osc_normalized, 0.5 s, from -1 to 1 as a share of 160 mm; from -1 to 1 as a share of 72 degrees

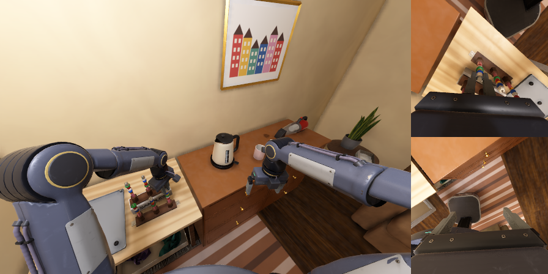R 364 -254 1063, 0 0 -100, 0 -100 0, 110. L 455 169 959, 1 0 -100, -83 55 -1, 15. Base. Camera 60 -5 1568, 80 -4 -60, -5 -100 0

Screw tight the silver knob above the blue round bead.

[0.000, 0.000, 0.000, 0.000, 0.000, 0.000, -1.00, 0.000, 0.003, 0.008, 0.000, 0.000, 0.000, 0.55, 0.000, 0.000, 0.000]
